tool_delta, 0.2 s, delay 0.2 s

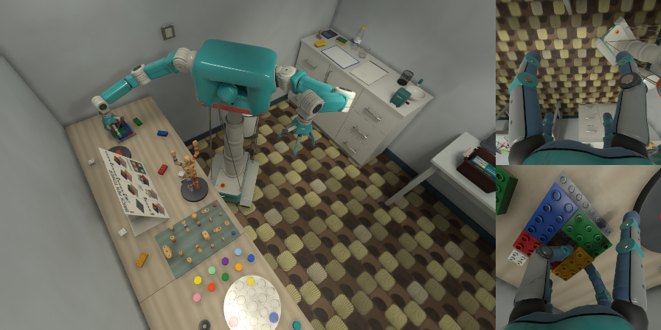R -772 1254 1048, 0 100 0, -76 0 -65, 26, tips 0 -19 123, 81 0 120, 0 21 123, -75 0 121. L 260 804 651, 0 100 0, -98 0 20, 126, tips 0 73 123, 73 0 123, 0 -73 123, -73 0 123. Base. Camera 1321, 6 84 54, 100 -7 0

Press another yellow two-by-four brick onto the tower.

R500500486500500500509t500495500i501500500m500504499r499500499 L500501500500500500500 B500500500
